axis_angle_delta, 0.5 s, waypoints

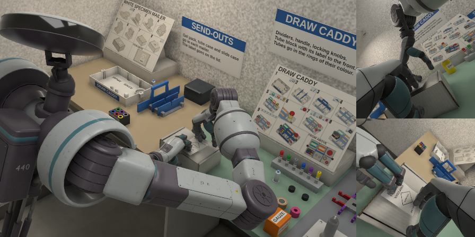R 709 -64 955, 18 -21 -96, 7 98 -20, 55, tips 22 20 153, 30 95 154, 6 96 154. L 587 -41 926, 66 13 -74, -73 -14 -67, 48, tips 21 -24 153, 30 -92 155, 5 -92 154. Base. Camera -387 -864 1963, 62 55 -56, 70 -72 7

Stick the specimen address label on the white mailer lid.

right position: -2.0 -0.1 -0.7; rotation: -0.87 0.20 -0.44 1.1; gripper: 6.1; thumb: 0.0 0.0 0.0; index: 0.1 1.3 0.1; middle: 0.0 0.0 0.0
left position: 0.2 0.0 -1.4; rotation: -0.48 -0.87 0.06 0.2; gripper: 4.9; thumb: 0.0 0.0 0.1; index: 0.0 0.0 0.0; middle: 0.0 0.0 0.0
base: 0.0 0.0 0.0
